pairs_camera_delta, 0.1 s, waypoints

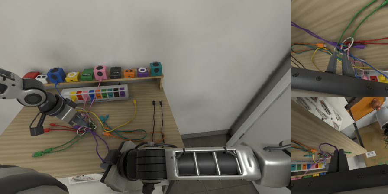R -127 213 405, -67 35 65, -36 62 -70, 2. L -262 104 518, 25 56 79, -85 -27 45, 14. Base. Head 25 42. Camera 503, 0 -74 -67

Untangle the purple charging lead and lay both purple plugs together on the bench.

R: position x=+0 y=+0 z=+0 grip=-2 | L: position x=-2 y=+7 z=+9 rotation rx=+6.0 ry=+10.1 rz=-4.9 | base forward=+0 left=+0 turn_left=+0.0 | head pan=-0.6 tilt=-0.2
